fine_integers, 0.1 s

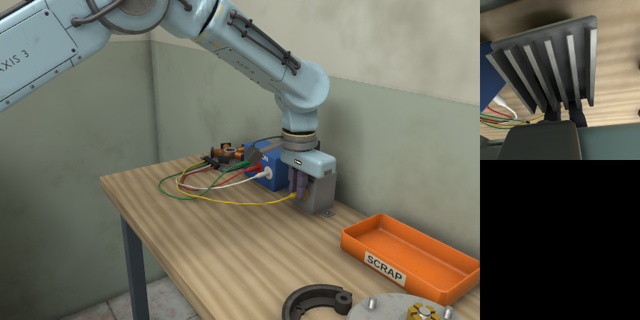R 702 -50 899, 1 -1 -100, 0 -100 1, 10. Camera 233 -535 1230, 53 76 -38, 82 -57 1
70223,-4972,89909,31328,70,188,975

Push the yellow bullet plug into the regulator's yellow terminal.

70070,-4961,89913,31330,70,160,2475
